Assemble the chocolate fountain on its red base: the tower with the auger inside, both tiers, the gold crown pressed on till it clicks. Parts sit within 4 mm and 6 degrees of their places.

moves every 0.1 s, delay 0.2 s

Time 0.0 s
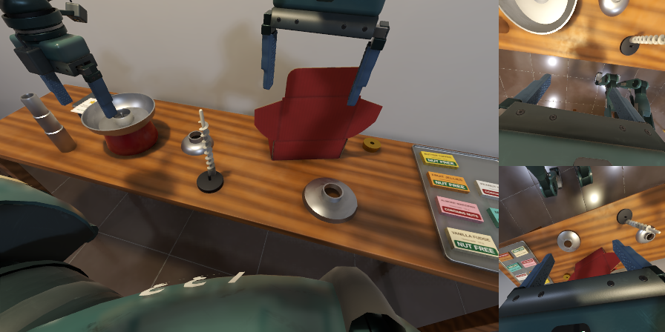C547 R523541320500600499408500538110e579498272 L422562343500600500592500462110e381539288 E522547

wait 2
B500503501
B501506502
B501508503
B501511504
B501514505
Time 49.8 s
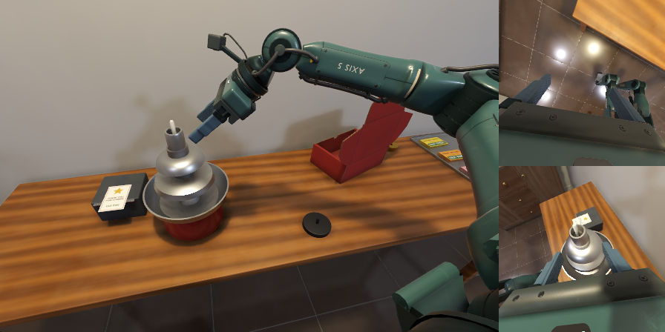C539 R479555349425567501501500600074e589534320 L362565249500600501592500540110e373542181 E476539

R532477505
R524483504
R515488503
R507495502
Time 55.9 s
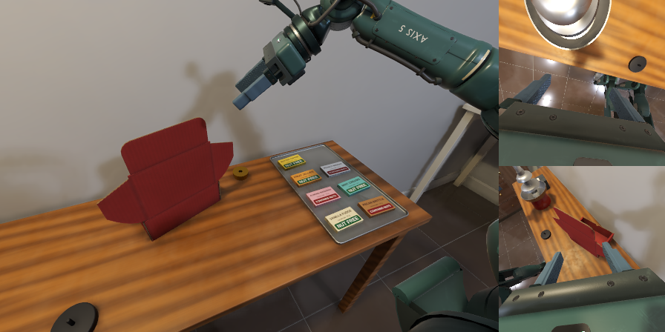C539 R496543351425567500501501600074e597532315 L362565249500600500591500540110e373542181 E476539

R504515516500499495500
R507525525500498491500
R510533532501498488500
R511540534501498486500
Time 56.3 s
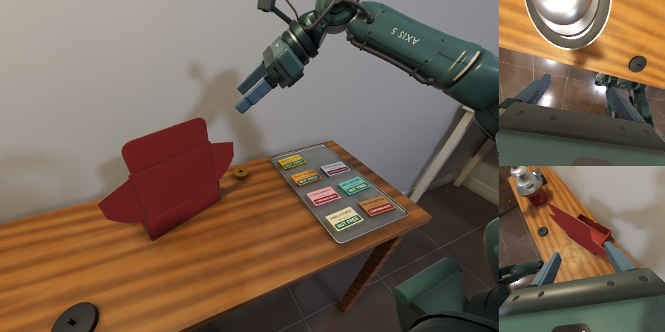C539 R498549357430572499500500600082e594533317 L362565249500600501591500540110e373542181 E476539

R511545532501498486500
R508548529500498487500
R505549527500499489500
R501549526501499491500
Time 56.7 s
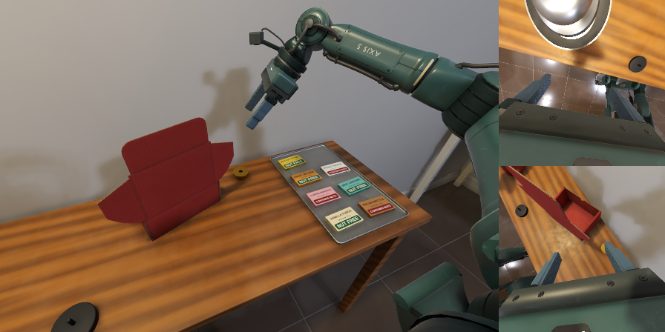C539 R502567371446584498496500600082e585536322 L362565249500600501591500540110e373542181 E476539

R499549525501499492500e474509511
R496549524501499493500
R495549524501499494500
R495548523501499494500
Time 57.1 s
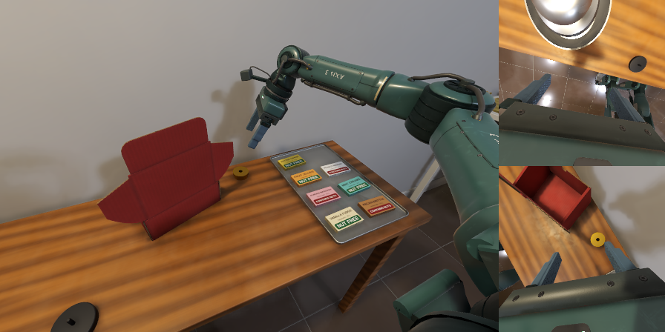C539 R502588382457590497494500600082e574540327 L362565249500600500592500540110e373542181 E476539

R495544521501500495500
R495533515501500497500
R497522510501500498500
R498510506
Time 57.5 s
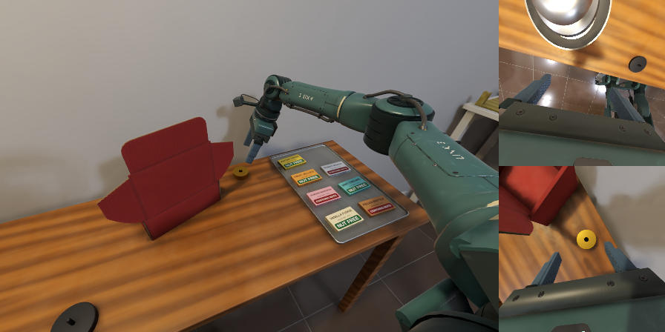C539 R500607391463593497493500600082e560548329 L362565249500600500591500540110e373542181 E476539

hold
R499499500500500500500
hold
hold
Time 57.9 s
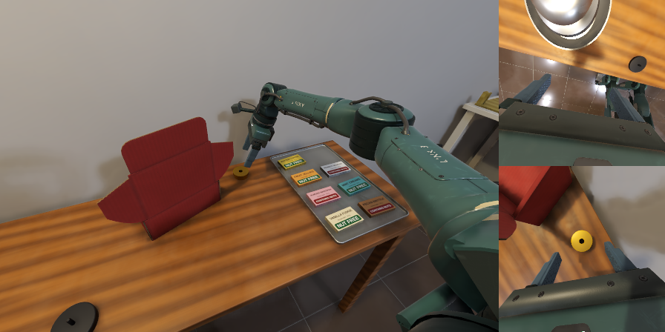C539 R500609392464593498493500600082e557549329 L362565249500600501591500540110e373542181 E476539

hold
hold
R501500501
R502499501
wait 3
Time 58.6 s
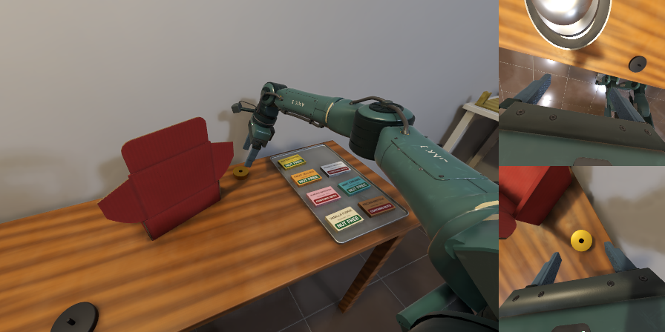C539 R500609392464593498493500600082e557549329 L362565249500600501591500540110e373542181 E476539

R497508500
R494517499
R491526498
R490530498
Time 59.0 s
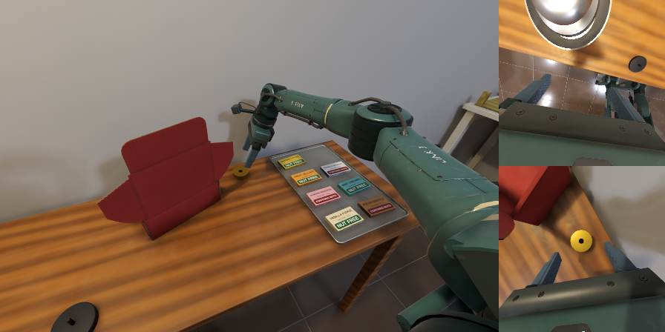C539 R499612392464593498493500600082e556550329 L362565249500600501591500540110e373542181 E476539

R490527498
R492521498
R495516499
R497512500
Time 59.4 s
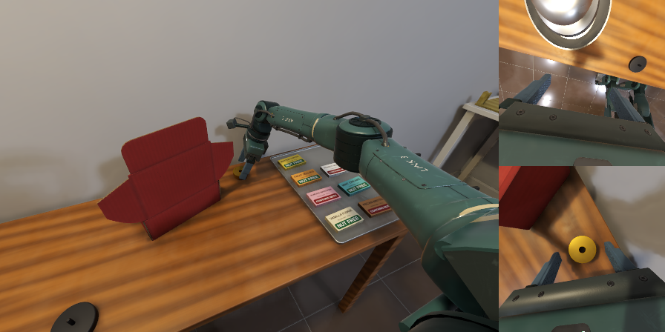C539 R495624391464593498493500600082e550556328 L362565249500600501591500540110e373542181 E476539

R498507500
hold
R500500500
R500500500500500500460
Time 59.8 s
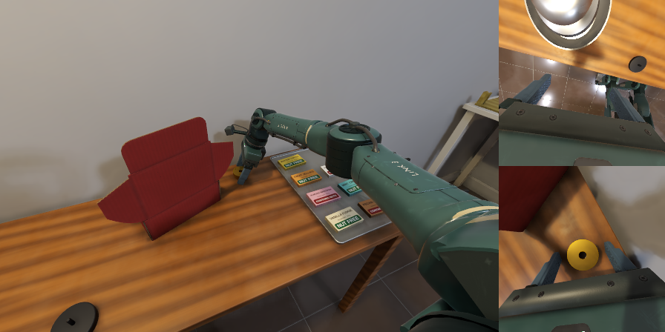C539 R494627391464593498493500600082e547558328 L362565249500600501591500540110e373542181 E476539

R500500500500500500460
R500500500500500500460
R500500500500500500460
R500500500500500500460
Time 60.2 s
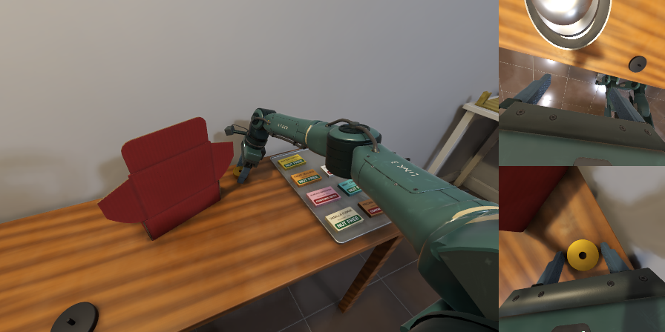C539 R494627391464593498493500600060e547558328 L362565249500600501591500540110e373542181 E476539

R500500500500500500460
R500499500500500500490
R500494501500500500490
R500488501500500500490
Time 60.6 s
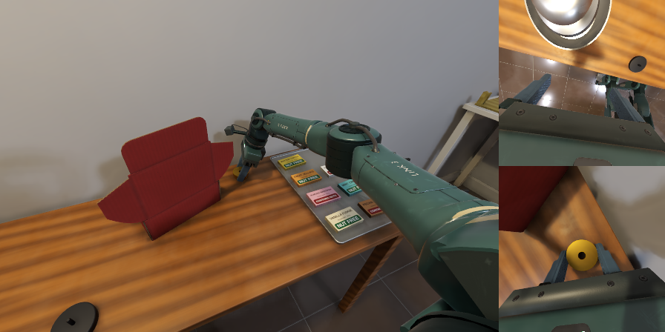C539 R494627391464593498493500600052e548558328 L362565249500600501591500540110e373542181 E476539

R500481500
R500477499
R500479500
R501486500
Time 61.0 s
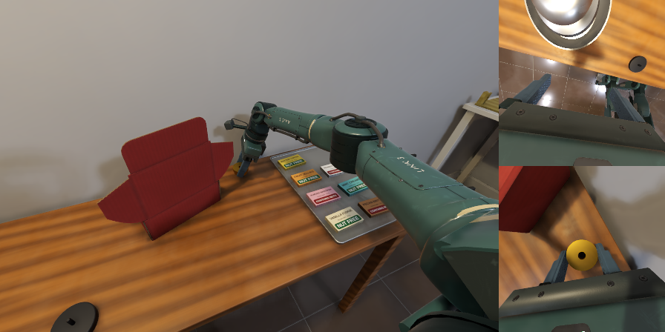C539 R494620391464593498493500600052e550554329 L362565249500600501591500540110e373542181 E476539

R500493500
hold
hold
hold
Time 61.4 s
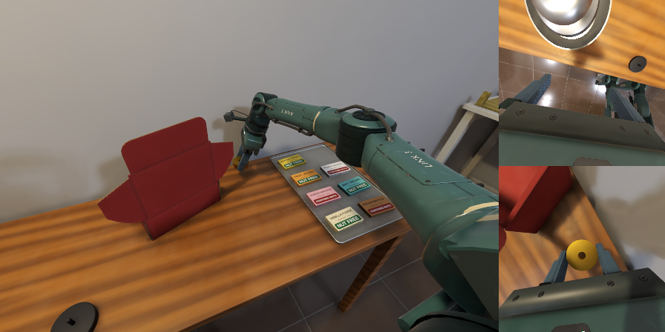C539 R494616392464593498493500600052e551552329 L362565249500600501591500540110e373542181 E476539

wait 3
R500501499
hold
R500500500
hold
R500499500
R504494496
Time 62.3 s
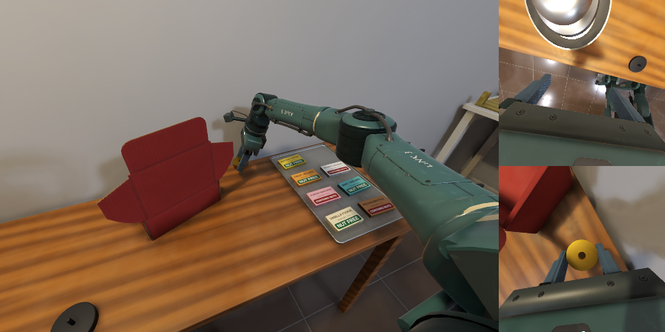C539 R494616391464593498493500600052e552552329 L362565249500600501591500540110e373542181 E476539

R509487490
R516477483
R520470478
R523466475
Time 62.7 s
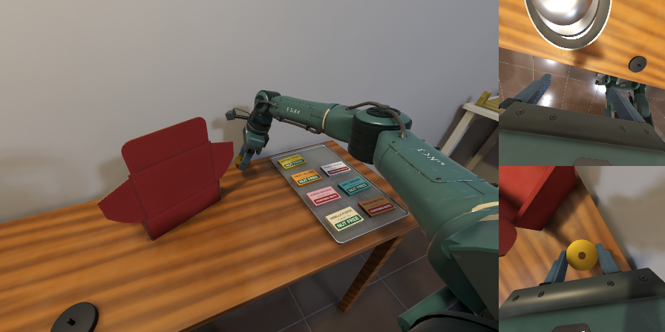C539 R497611387464593498493500600052e562549329 L362565249500600500592500540110e373542181 E476539

R524464473e542480490
R524463472e540481487
R524464471e536482485
R525464472e535486483
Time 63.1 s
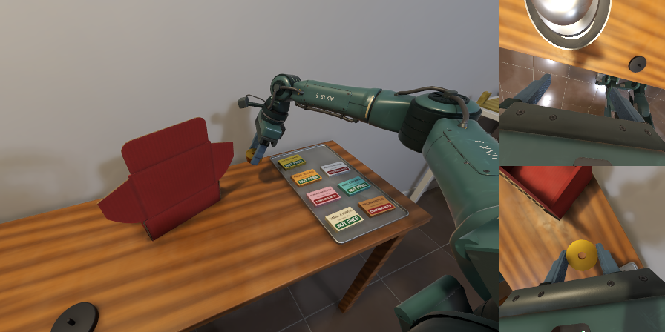C539 R507596376464593498493500600052e580542324 L362566249500600501591500540110e373542181 E476539

R525464472
R525463473
R524463472
R524463472
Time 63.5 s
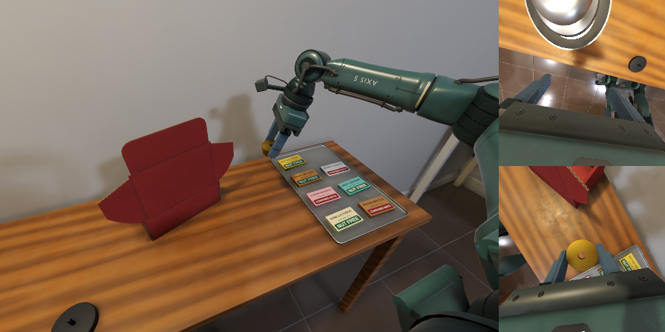C539 R518581364464593498493500600052e595536317 L362565249500600501591500540110e373542181 E476539

R525464473500500499500
R524465474
R521468476
R516476481
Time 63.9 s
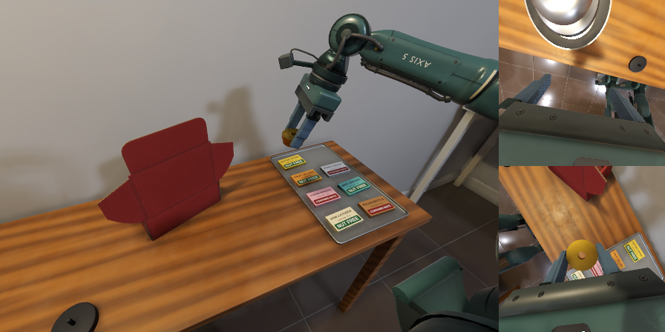C539 R528565352465594498493499600052e605534308 L362565249500600500591500540110e373542181 E476539

R510484488
R505492495
hold
R500500500
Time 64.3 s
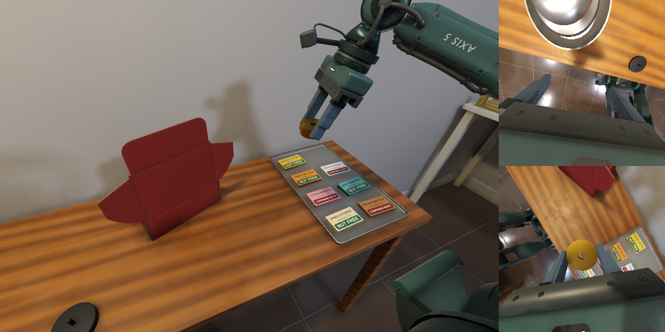C539 R533558346465594498493500600052e608533305 L362565249500600501591500540110e373542181 E476539

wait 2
R500500500 B500501500
B500504501
B500507502
B500510502
B499512503
